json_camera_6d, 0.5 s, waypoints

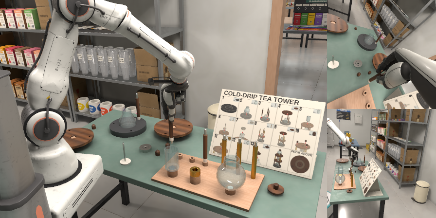R 30 31 1282, 6 92 39, -21 -37 90, 6, tips 21 52 176, 34 81 178, 9 79 177, -14 60 80, -31 60 73. Camera 731, -5 -92 -39
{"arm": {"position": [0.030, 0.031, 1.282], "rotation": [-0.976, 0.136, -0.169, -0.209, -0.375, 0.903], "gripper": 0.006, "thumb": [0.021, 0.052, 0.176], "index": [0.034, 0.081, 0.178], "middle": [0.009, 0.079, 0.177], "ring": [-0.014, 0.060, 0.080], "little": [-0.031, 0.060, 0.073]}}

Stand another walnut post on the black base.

{"arm": {"position": [-0.067, -0.008, 1.354], "rotation": [-0.963, 0.151, -0.222, -0.264, -0.382, 0.886], "gripper": 0.000, "thumb": [0.023, 0.066, 0.172], "index": [0.032, 0.072, 0.175], "middle": [0.008, 0.074, 0.174], "ring": [-0.014, 0.061, 0.079], "little": [-0.031, 0.060, 0.073]}}
